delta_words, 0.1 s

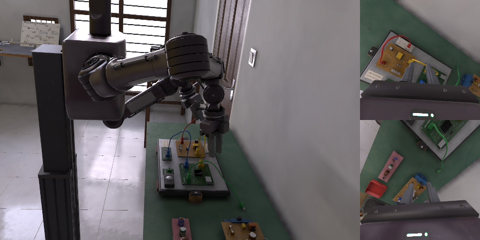R 166 500 910, 15 99 -8, 64 -3 77, 33. L 136 525 1256, 47 88 3, 48 -23 -85, 30. Base. Camera 768, 4 40 92, 100 -9 0

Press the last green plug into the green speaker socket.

R away 1 tipaway 0 L right 0 tipaway 0 B498449454
